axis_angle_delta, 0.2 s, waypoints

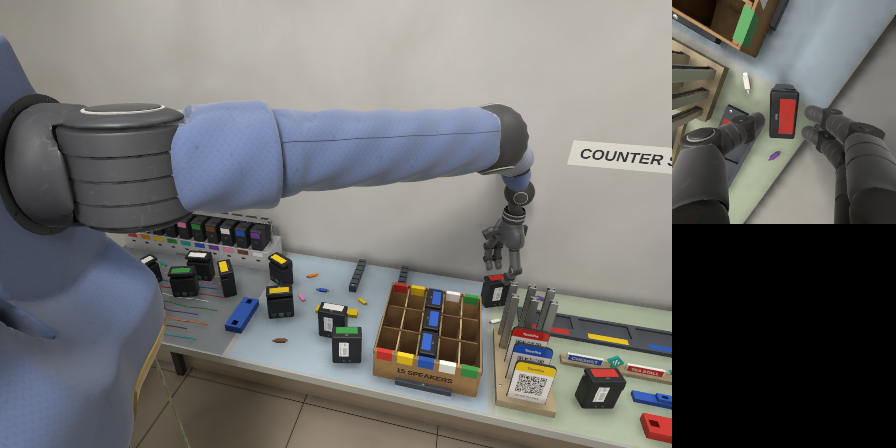R 683 -939 125, 0 1 -100, 98 21 0, 50, tips 0 -37 177, 15 36 178, -15 35 178. Base. Camera -378 -493 923, 86 4 -51, 3 -100 -1

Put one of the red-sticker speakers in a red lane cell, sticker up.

position: -0.1 -0.1 -2.0; rotation: -0.34 -0.94 0.04 0.3; gripper: 5.0; thumb: 0.0 0.0 0.0; index: 0.0 -0.1 0.0; middle: 0.0 0.0 0.0
base: 0.0 0.0 0.0
